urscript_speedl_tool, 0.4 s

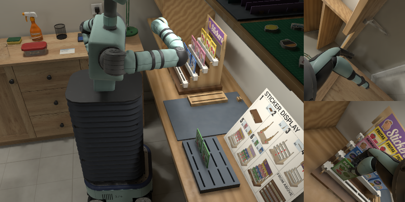R 135 829 1533, 5 100 4, 97 -6 25, 1, tips 13 32 105, 18 46 106, 4 45 105. L -194 1115 1718, 45 82 35, -64 57 -51, 81, tips 13 10 103, 18 -89 104, 3 -90 105. Base. Camera 1844, 0 62 79, 100 1 0

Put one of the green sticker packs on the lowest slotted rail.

speedl(in_tool([-0.001, -0.003, 0.043, 0.00, 0.00, 0.00]), a=5) # right
rq_move(255) # right
set_thumb([0.000, 0.000, 0.000]) # right
set_index([0.000, 0.000, 0.000]) # right
set_middle([0.000, 0.000, 0.000]) # right
speedl(in_tool([0.000, 0.000, 0.000, 0.00, 0.00, 0.00]), a=5) # left
rq_move(0) # left
set_thumb([0.000, 0.000, 0.000]) # left
set_index([0.000, 0.000, 0.000]) # left
set_middle([0.000, 0.000, 0.000]) # left
set_base([0.000, 0.000, 0.000])
